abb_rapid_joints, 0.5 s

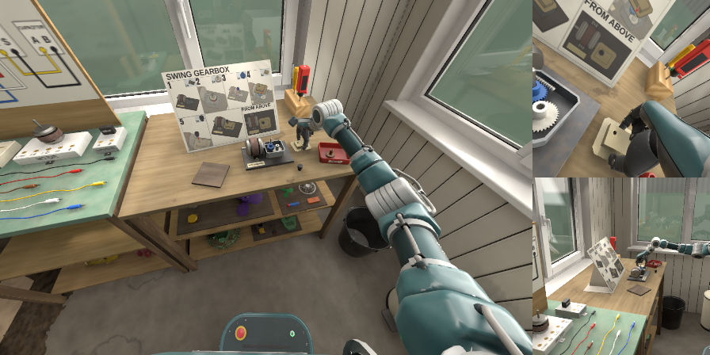R joints 63 24 -47 60 47 -65 10, 747 -143 775, -1 0 -100, 97 24 -1, 24, tips 13 19 124, 16 72 125, 6 44 70, -10 40 62, -21 40 56. Torso joints 554. Base. Camera 132 -2 1272, 65 1 -76, 1 -100 0
MoveAbsJ [63.0,23.6,-47.4,59.7,46.7,-64.9,9.5], vmax, fine, tool0;
g_MoveTo 24.1;
Set_thumb [12.9,18.7,124.5];
Set_index [15.9,72.0,124.9];
Set_middle [6.1,43.6,69.6];
Set_ring [-10.0,40.2,61.7];
Set_little [-20.8,39.7,55.9];
Set_torso [554.1];
Set_base [0.0,0.0,0.0];

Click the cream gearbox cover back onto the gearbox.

MoveAbsJ [70.0,24.2,-47.3,63.2,49.0,-73.5,11.9], vmax, fine, tool0;
g_MoveTo 9.4;
Set_thumb [18.0,47.8,116.4];
Set_index [18.3,49.0,118.4];
Set_middle [6.2,43.6,64.2];
Set_ring [-10.0,41.3,57.5];
Set_little [-21.1,40.6,52.3];
Set_torso [555.1];
